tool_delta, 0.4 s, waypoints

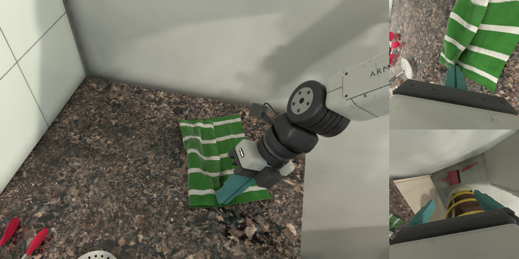R 574 414 352, 0 100 0, 93 0 -37, 110. L 64 600 341, -51 85 -11, 83 52 19, 1. Camera 1537, 1 76 65, 100 -1 0

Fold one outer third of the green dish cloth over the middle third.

R500500500500500500500 L498503502505501502499
